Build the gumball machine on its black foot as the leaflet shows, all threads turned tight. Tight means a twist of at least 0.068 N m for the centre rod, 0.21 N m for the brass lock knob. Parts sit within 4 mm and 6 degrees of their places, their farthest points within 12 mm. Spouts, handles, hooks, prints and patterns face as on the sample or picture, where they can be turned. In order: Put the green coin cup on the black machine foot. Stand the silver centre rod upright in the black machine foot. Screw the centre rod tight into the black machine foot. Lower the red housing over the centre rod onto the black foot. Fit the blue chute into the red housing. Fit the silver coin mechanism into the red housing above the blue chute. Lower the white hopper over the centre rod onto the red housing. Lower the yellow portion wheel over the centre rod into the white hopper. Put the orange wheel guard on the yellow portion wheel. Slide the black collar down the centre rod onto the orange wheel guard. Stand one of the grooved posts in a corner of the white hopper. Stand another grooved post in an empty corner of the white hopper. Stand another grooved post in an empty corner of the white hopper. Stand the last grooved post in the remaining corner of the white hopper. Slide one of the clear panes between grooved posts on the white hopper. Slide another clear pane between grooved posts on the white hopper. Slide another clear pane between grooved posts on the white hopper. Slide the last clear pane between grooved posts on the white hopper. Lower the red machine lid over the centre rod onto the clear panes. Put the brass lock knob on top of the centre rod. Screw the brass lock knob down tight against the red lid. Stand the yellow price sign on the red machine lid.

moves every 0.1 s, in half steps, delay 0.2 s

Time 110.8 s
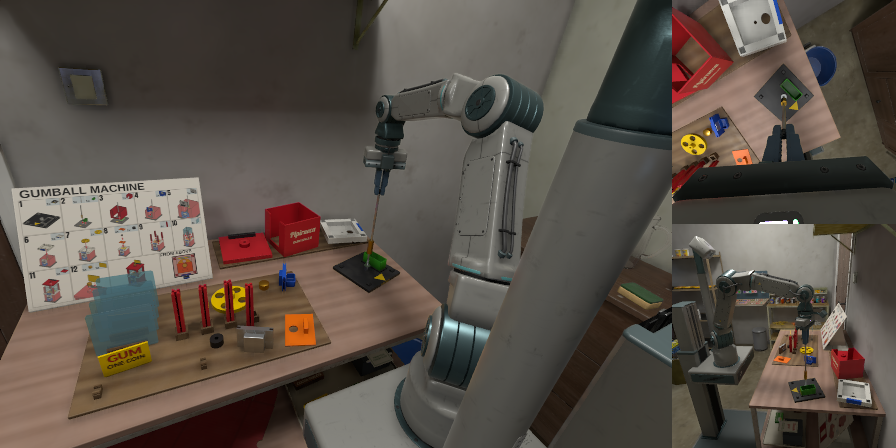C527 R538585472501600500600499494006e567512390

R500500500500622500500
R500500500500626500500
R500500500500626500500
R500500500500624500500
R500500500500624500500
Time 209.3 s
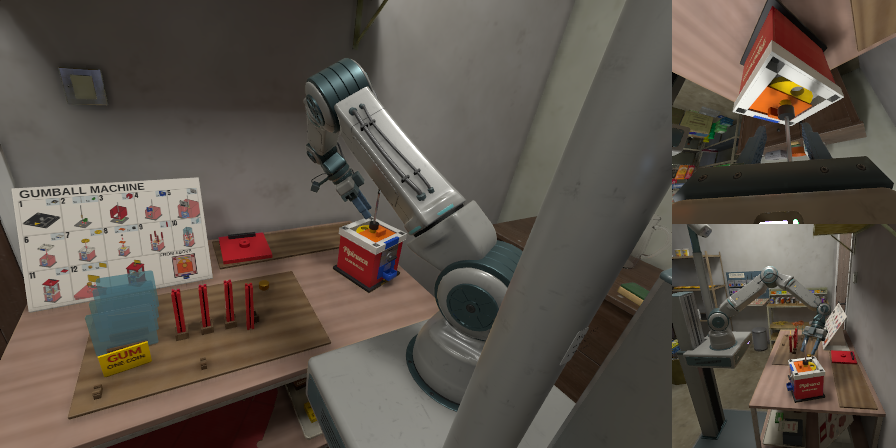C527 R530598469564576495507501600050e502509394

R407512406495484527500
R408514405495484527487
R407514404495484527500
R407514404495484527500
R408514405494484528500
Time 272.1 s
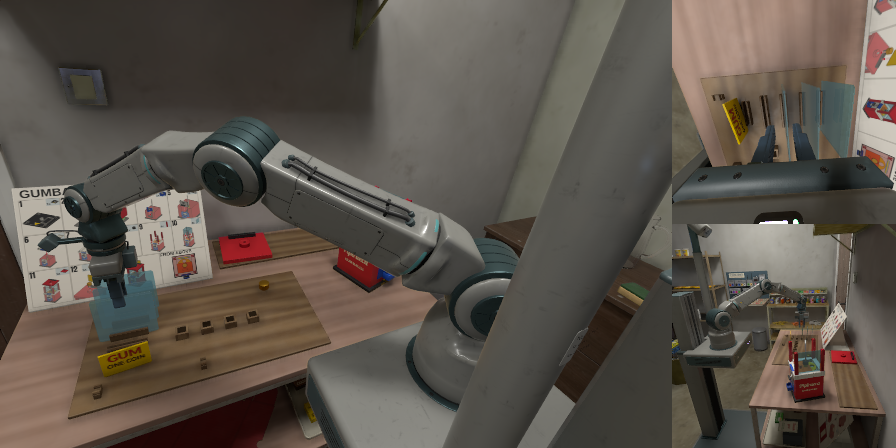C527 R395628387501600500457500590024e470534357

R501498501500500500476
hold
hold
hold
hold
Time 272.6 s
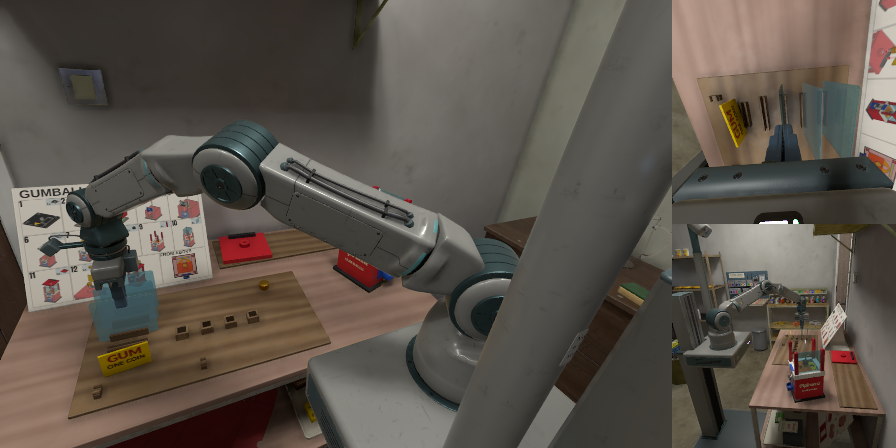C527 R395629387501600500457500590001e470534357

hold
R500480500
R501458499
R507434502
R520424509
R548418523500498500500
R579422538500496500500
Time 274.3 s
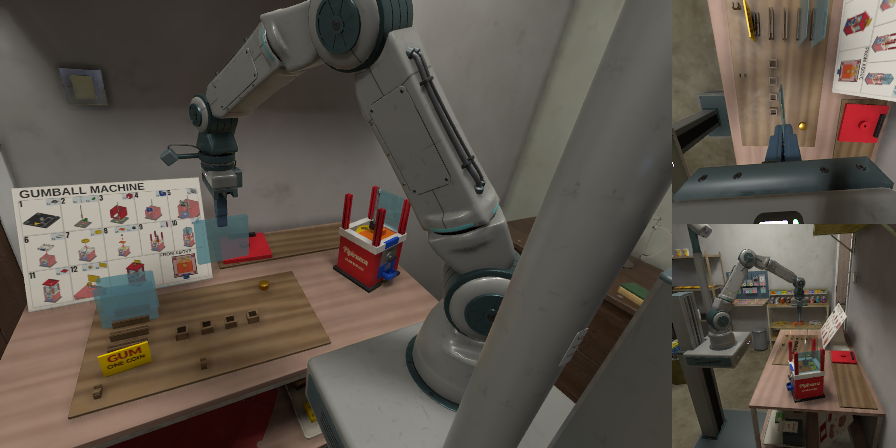C527 R450584413500600500447500585001e510486361

R612440553499494499500
R614440554500494500500
R615442556500492500500
R614446554499492499500
R615450556500494497500
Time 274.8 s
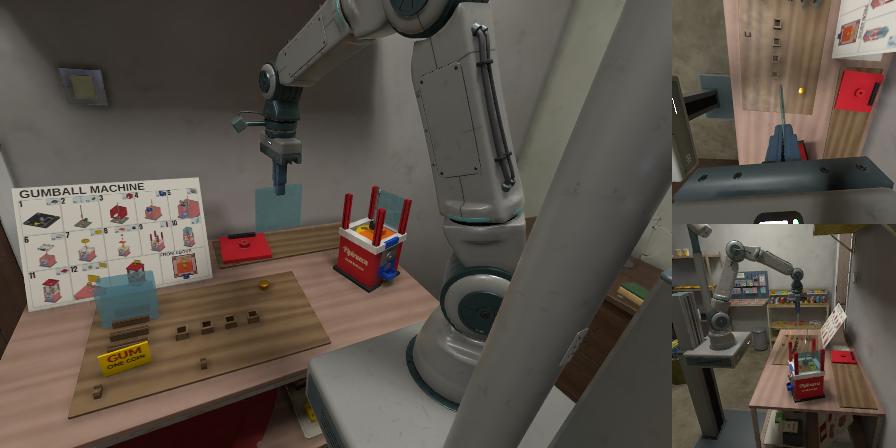C527 R479568427500600500442500581001e529477361

R618456556501494499500
R621462556500492500500
R622468557500492500500
R622476560501492499500
R622482560501492499500
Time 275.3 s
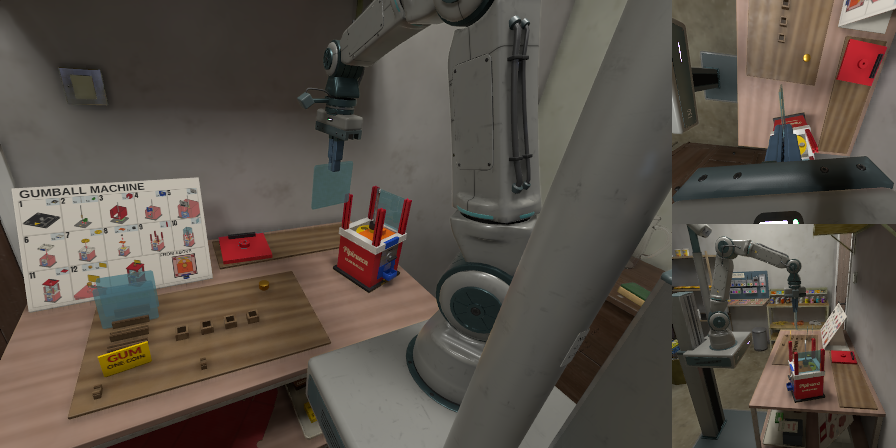C527 R510558441500600500437500577001e541474362

R623490562500492500500
R622500560500494500500
R614512554501494499500
R597520546501494499500
R563528531
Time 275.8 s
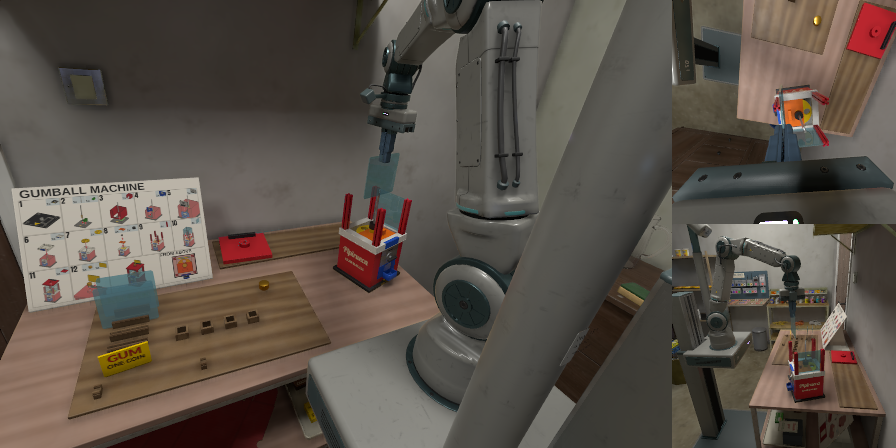C527 R541556456500600500432500573001e544476370

R534530518499498499500
R511520506
hold
hold
R500500500
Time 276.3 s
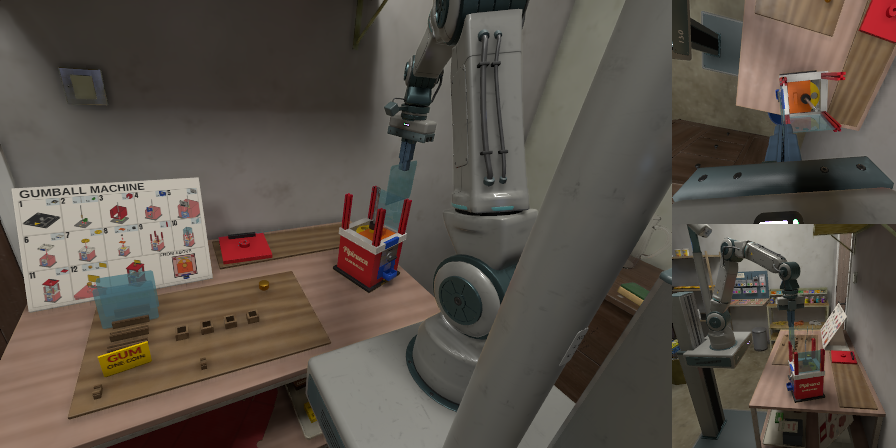C527 R550561460500600500430501572001e544478376

hold
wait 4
R499502501
R497506503
R496506504
R497506503
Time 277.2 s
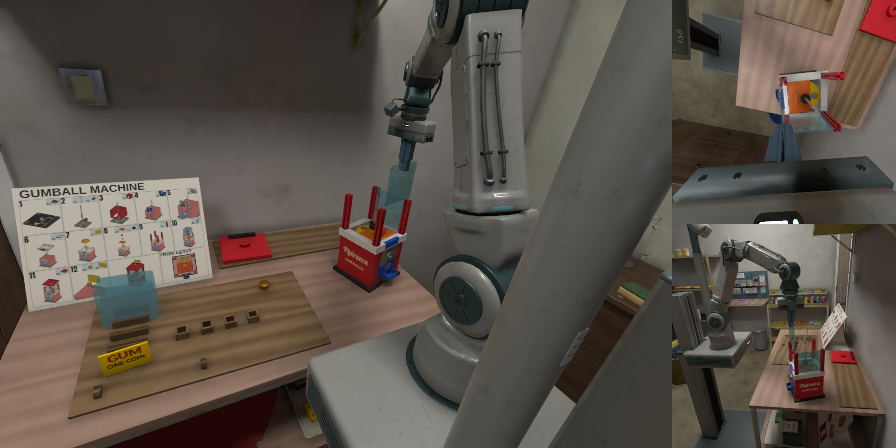C527 R549562460501600500430501572001e543478376

R499506501
R500508500
R501510501
R501510501
R500510500
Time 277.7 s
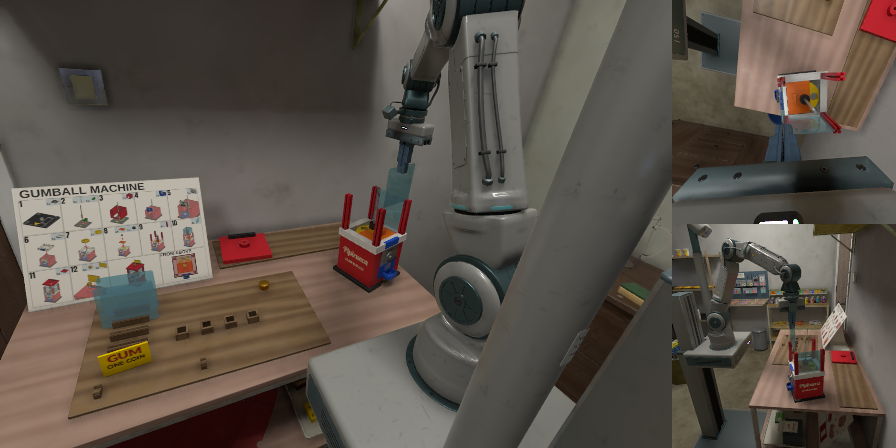C527 R549564461501600500430501572001e543478377

hold
hold
R500500500
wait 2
R500508500
R500520500
R500536500e487506510
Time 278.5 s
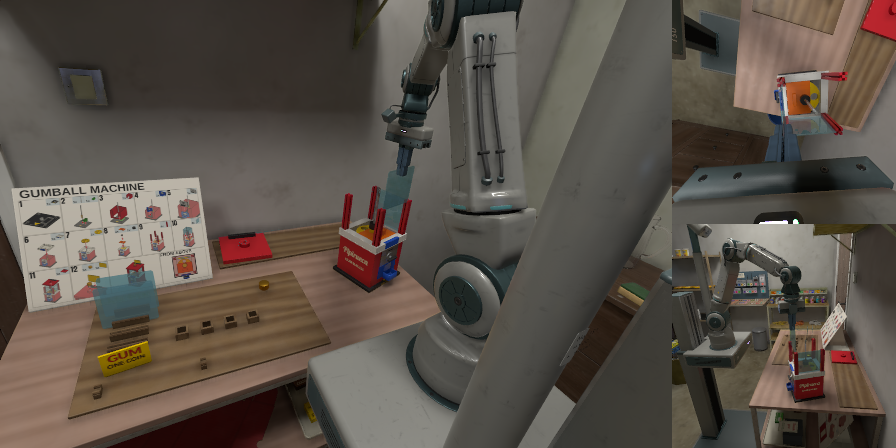C527 R549565461501600500430501572001e543479378

R500546500
R500556500
R500562500
R501566501
R500564500
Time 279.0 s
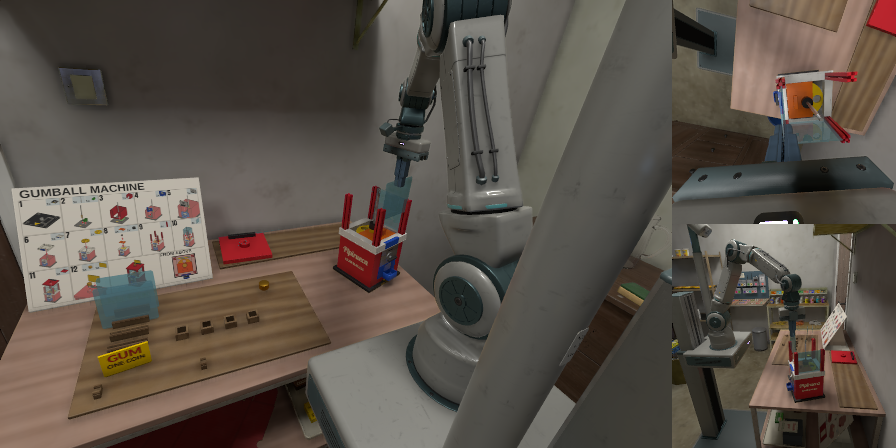C527 R549576461501600500430501572001e540481382

R500554500
R500544500
R500530500
R500520500
hold
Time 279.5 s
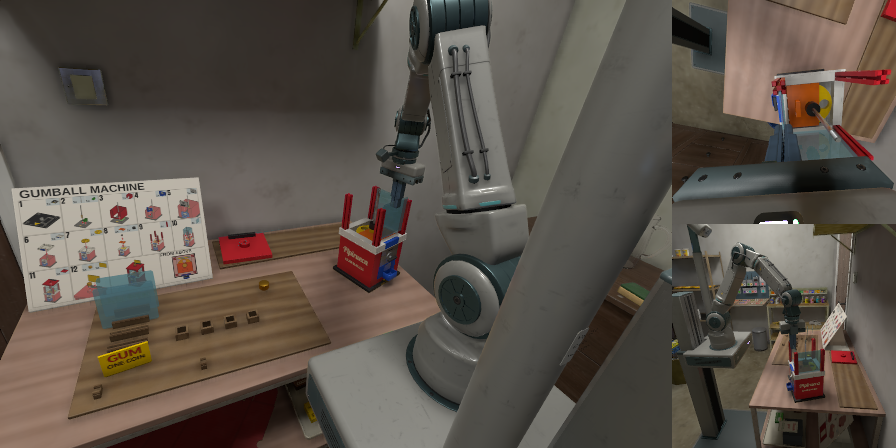C527 R549591461501600500430501572001e538485388

hold
hold
R500500500
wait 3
R500500500500500500523
hold
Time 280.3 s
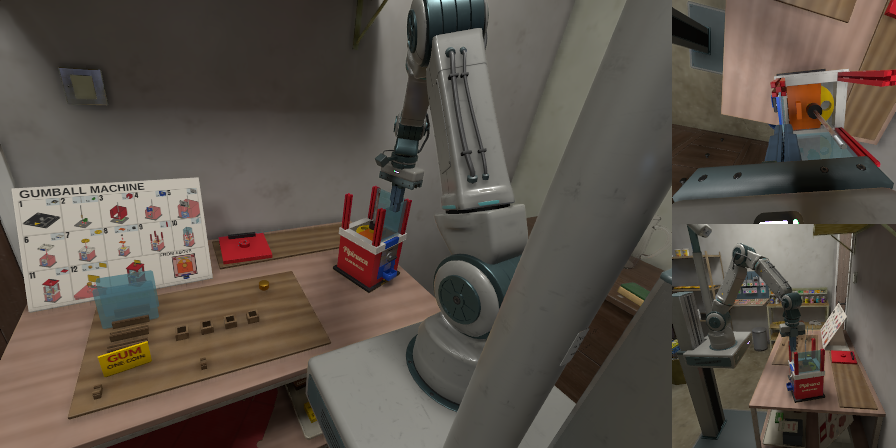C527 R549592461501600500430501572001e538485388

hold
hold
hold
hold
R500482500
R499464499
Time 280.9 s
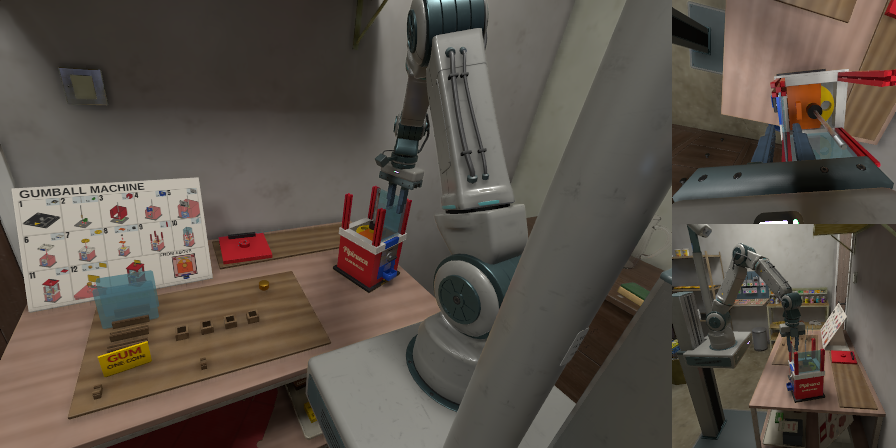C527 R549592461501600500430501572024e538485388

R490450496
R476450490500502500500
R444460479500504500500
R413478467500506500500
R389496460500506500500
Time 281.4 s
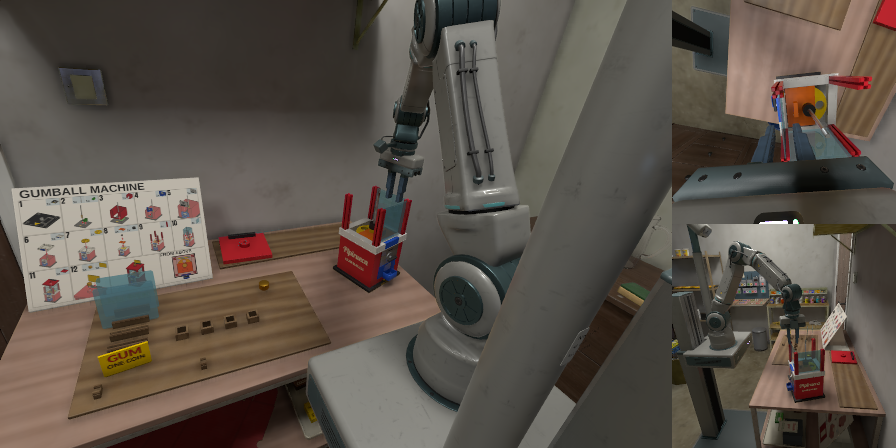C527 R544581459500600500431500573024e538481381

R376510455500506500500
R374516452500508500500
R372516451500508500500
R374516452500508500500
R374516452500508500500
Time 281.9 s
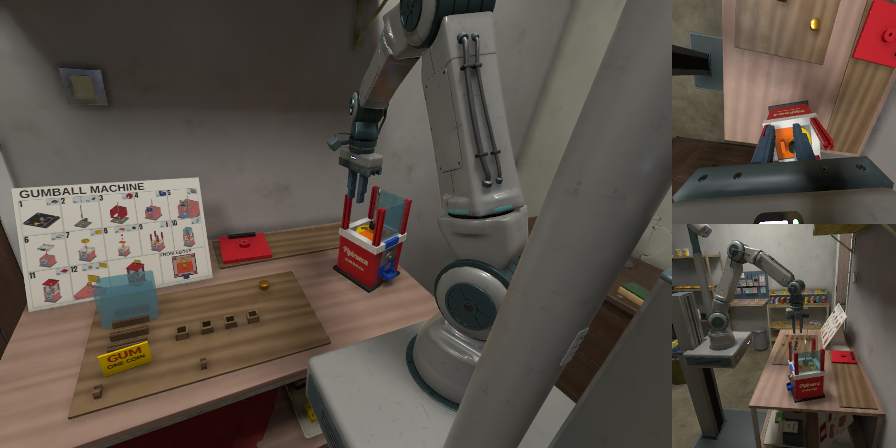C527 R513583448501600500436500577024e530480373

R372516454499508501500
R371516452500508503500
R372516451501508501500
R374514452500508500500
R374514452500508500500e435532482
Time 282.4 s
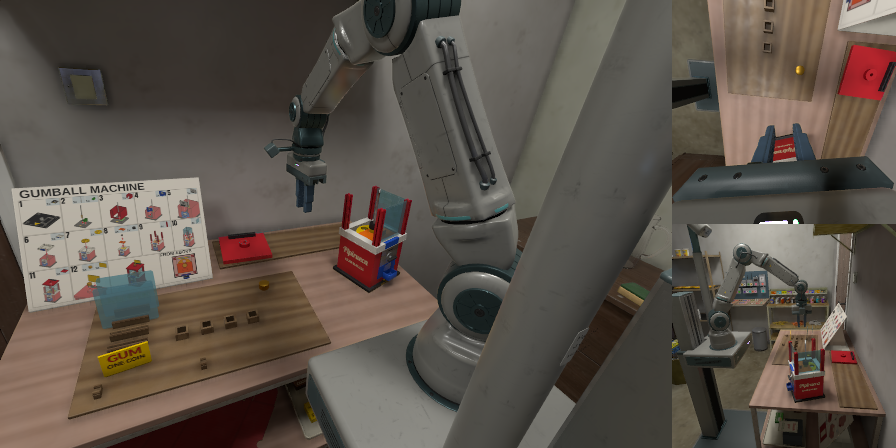C527 R480587436501600501442500581024e518484369

R374516452499506501500e432536482
R374516452499506501500
R374516452501508501500
R374518452501508501500
R374516452501508501500
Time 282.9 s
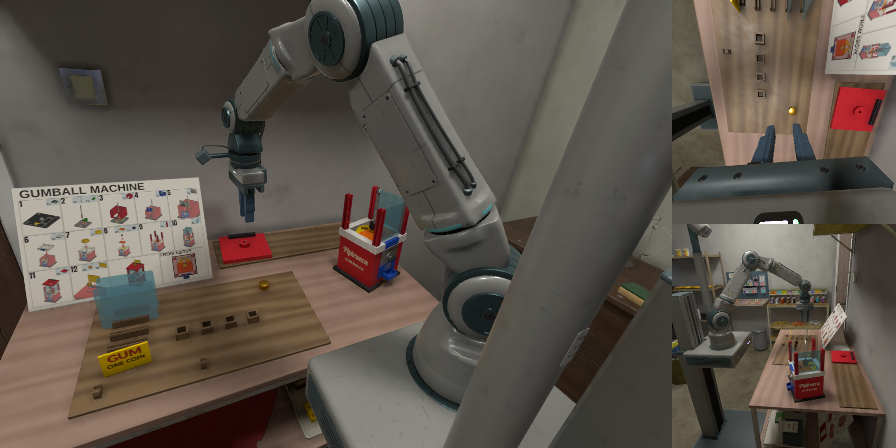C527 R448591424501600500447500585024e501494365

R375516454500508500500
R374516452499508501500
R374516452499508501500
R376516453501508501500
R383526457501506501500
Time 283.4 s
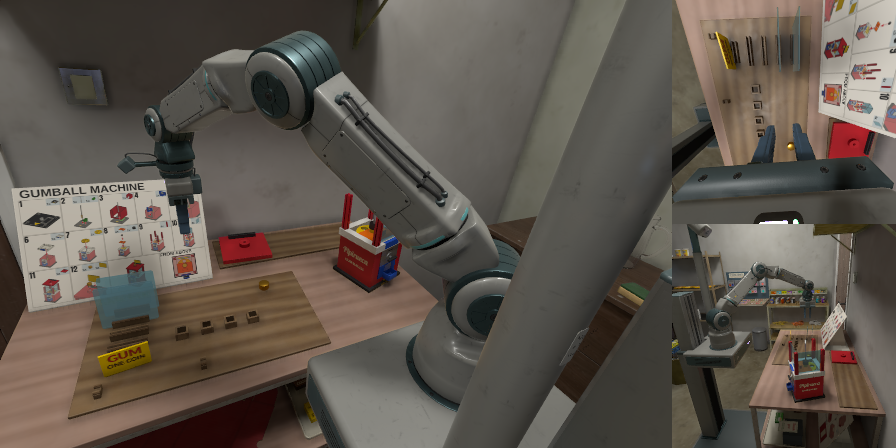C527 R415595412501600500454500589024e483511363

R392536460501506501500
R416556470
R441570479499504501500
R468564490
R486548497
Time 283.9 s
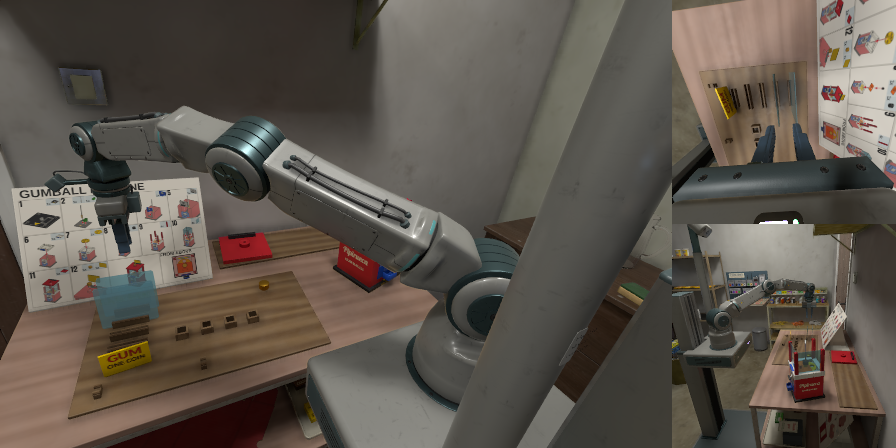C527 R392605403501600501458499591024e472534365

R496524501
hold
hold
hold
hold
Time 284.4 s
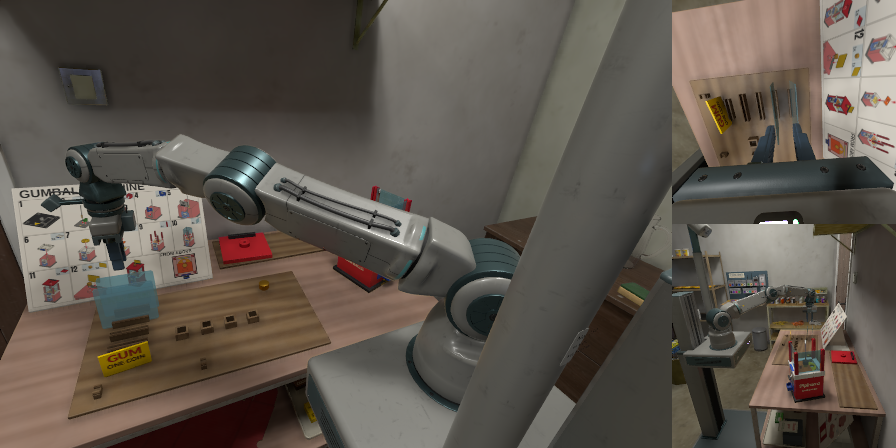C527 R389613402501600501459500591024e469545367

R500500500
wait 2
R504514487500498500500
R509530478500496500500
R509550472500494500500
R507562479
R504560487
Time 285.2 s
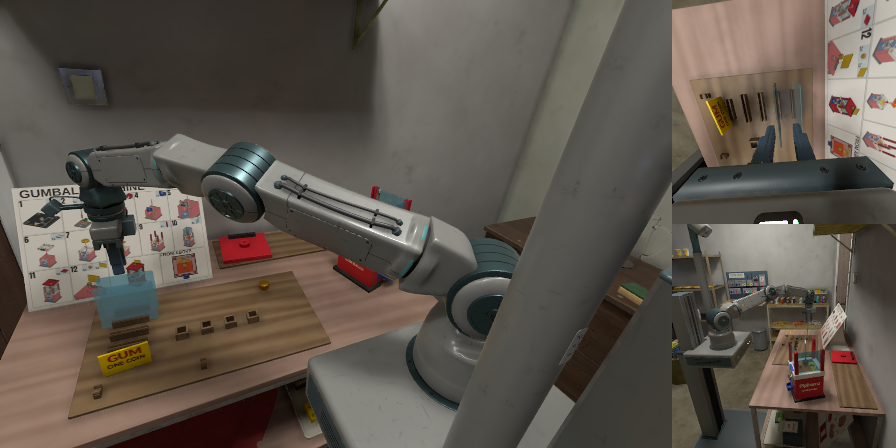C527 R390617399501600501457500590024e469542364

R501544496
R501524499
hold
hold
hold
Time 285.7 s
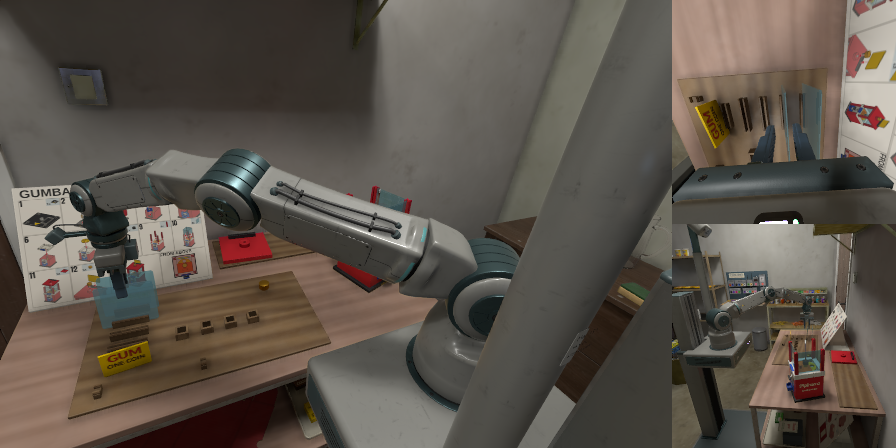C527 R391629397501600501456500590024e468545362

R500500500500500500476
hold
hold
hold
hold
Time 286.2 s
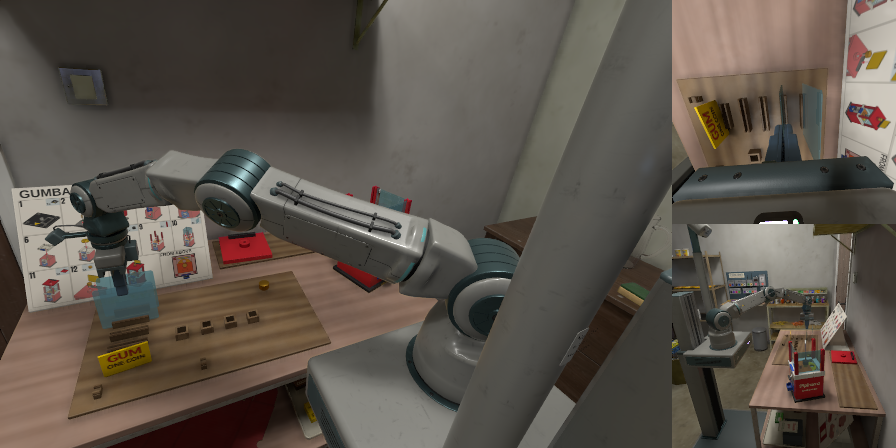C527 R391629397501600501456500590001e468546362

hold
R501480501
R501460501
R504438504499498501500
R515426510
R541418528500498500500
R567420544501496499500
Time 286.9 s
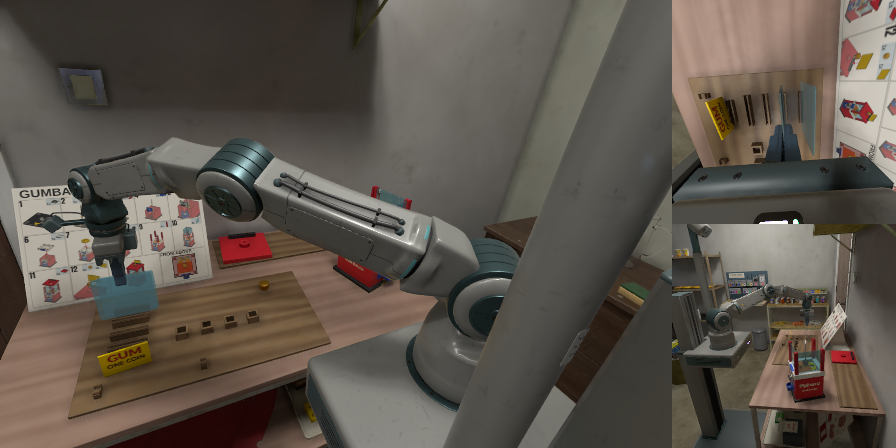C527 R392618398500600500455500589001e470538362

R587428555500494500500
R596434563500494500500
R601438564500494500500e554414509
R601438564499492499500
R601440564499492499500
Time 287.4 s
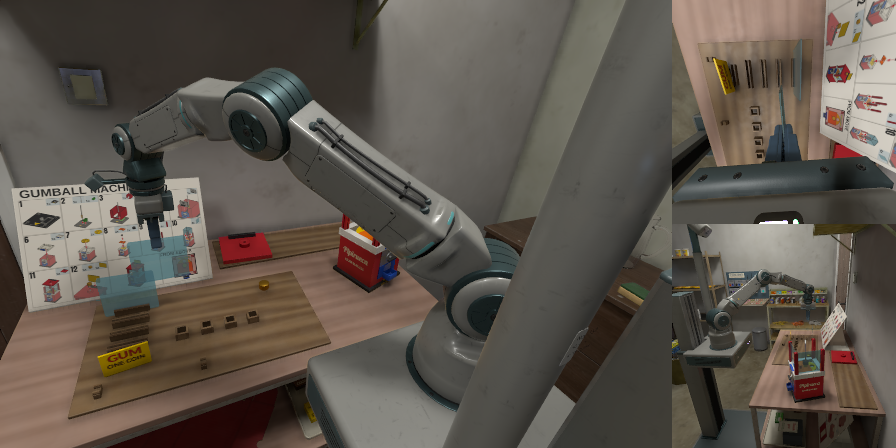C527 R413600411500600500451500587001e482513364

R599440565501494499500
R601440564501494499500
R601440564499494499500
R602440565499492499500
R599440565500494500500
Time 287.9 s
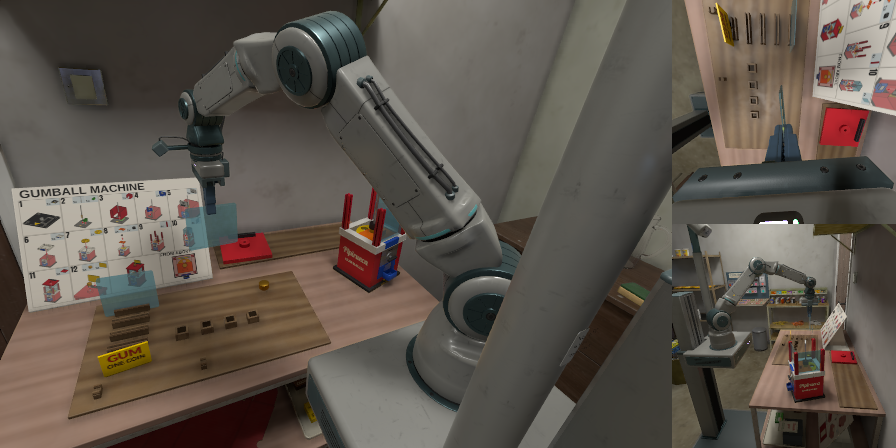C527 R439584427500600500446500584001e497498368

R599440563500494500500
R601440564501494499500
R602442565501492499500
R602446565500492500500
R603450567499492499500
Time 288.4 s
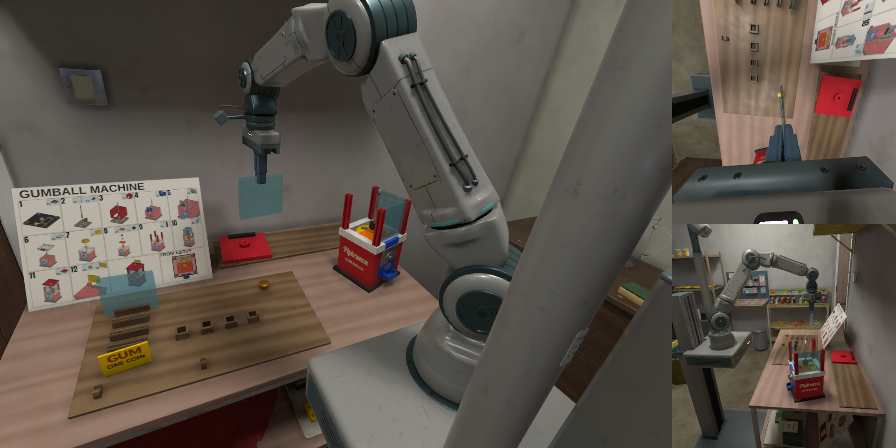C527 R464569444500600500441500581001e512489373

R605454568499494499500
R606460570500494500500
R609468570500494500500
R610476571500492500500
R610484571501492499500
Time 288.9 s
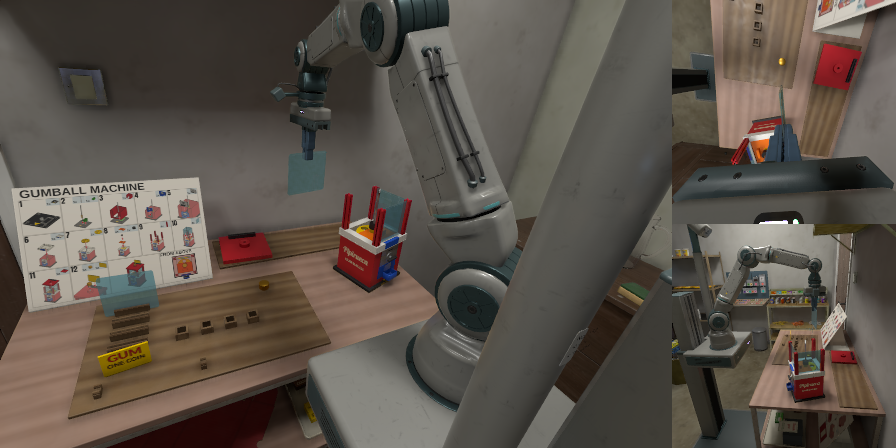C527 R492558461500600499436501577001e522486380

R610492571501492499500
R609500570500492500500e523518550
R601512564500494500500e520522550
R584522555500494500500
R556528535
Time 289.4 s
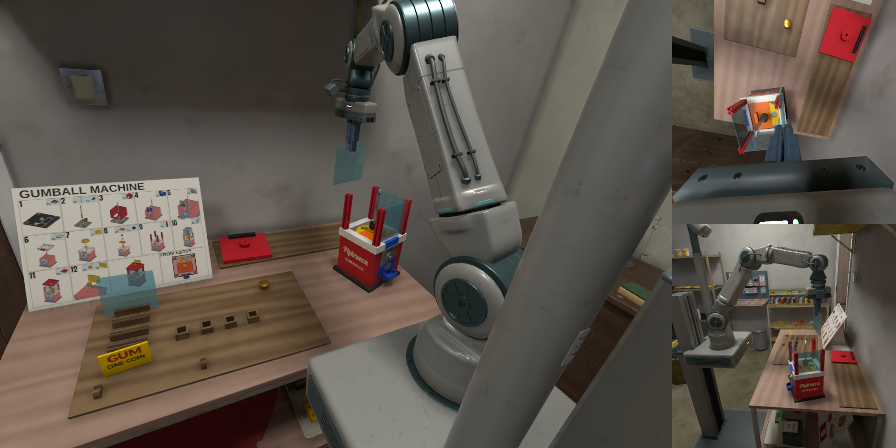C527 R519557479500600499431501572001e529490392

R529530519
R508520506501500499500
hold
hold
hold
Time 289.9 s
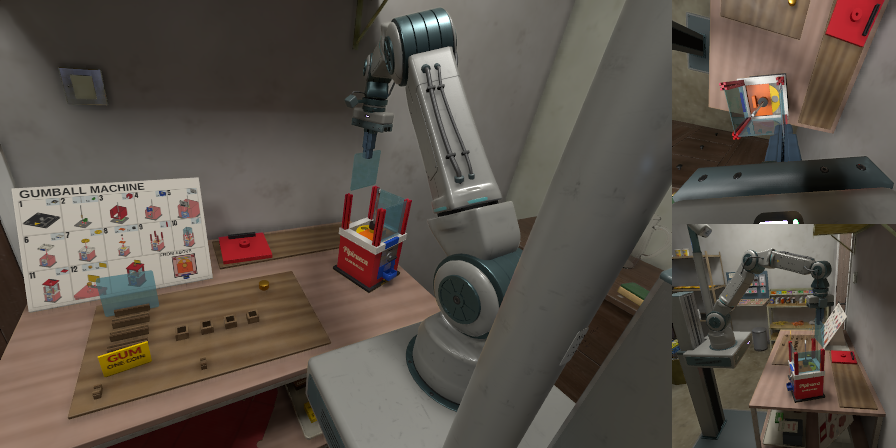C527 R527562484501600499430501571001e531492397

hold
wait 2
R500500497
R500502494
R502504493
R501506496
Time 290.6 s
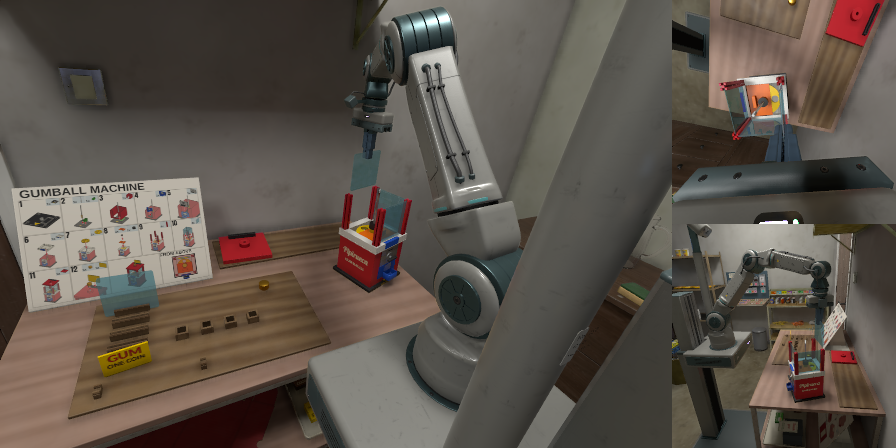C527 R527562484501600499430501571001e531492397

R501508499
R500510500
R500510500
R500508500
R500506500
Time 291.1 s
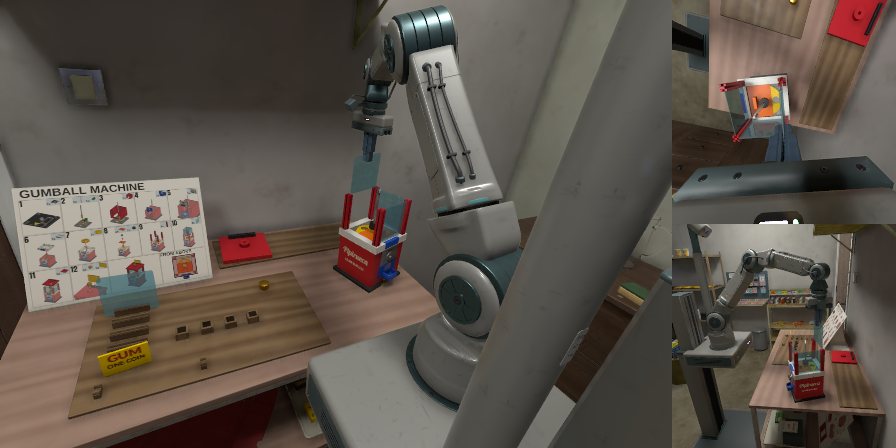C527 R528564483501600499430501571001e531492396

hold
hold
hold
R500508500
R500518500
R500534500
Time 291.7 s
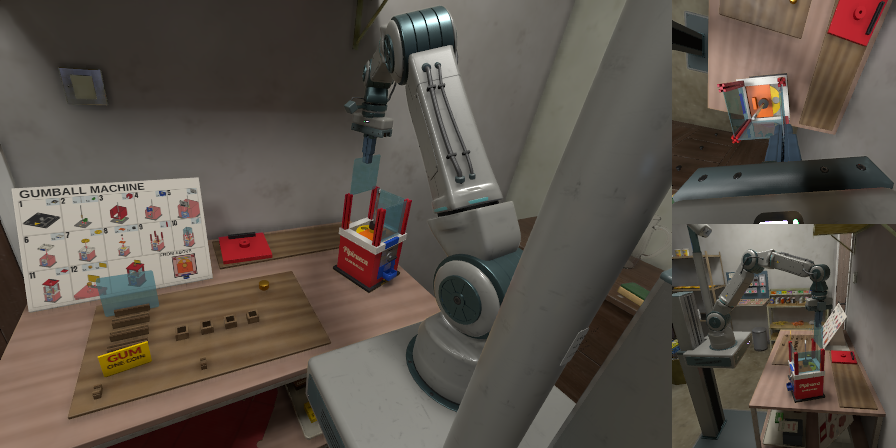C527 R528566483501600500430501571001e531492397

R500546500
R500558500
R500564500
R500566500
R501564501
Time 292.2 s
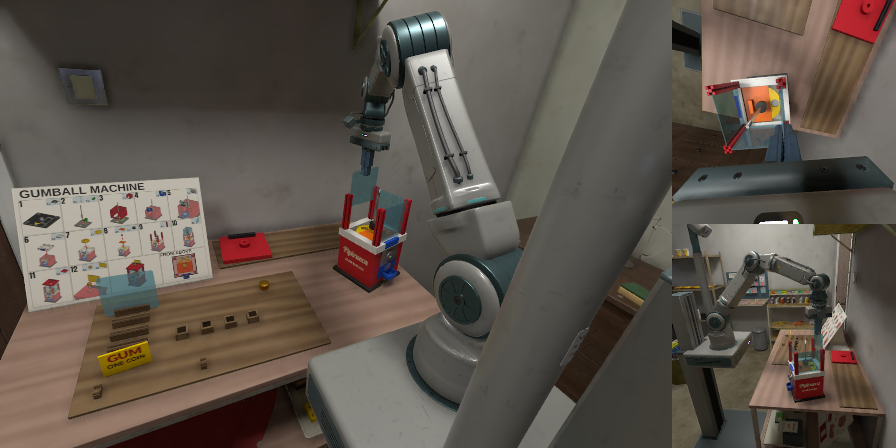C527 R528578483501600499430501571001e530494399

R501556501
R501544501
R501530499
R501518499
R500508500
